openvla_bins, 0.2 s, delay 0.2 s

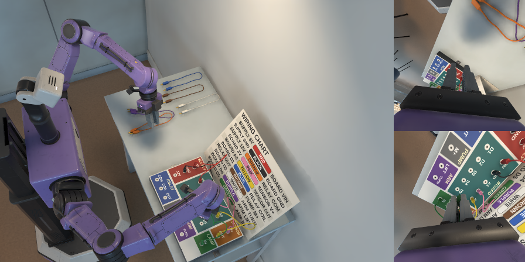R 22 297 1361, -9 47 88, 33 -82 47, 10. L -176 -35 1516, 7 79 61, 63 -51 59, 18. Base. Camera 1454, 6 -53 -84

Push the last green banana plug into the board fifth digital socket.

128 132 135 128 128 128 0 104 105 163 147 106 112 50 128 128 128
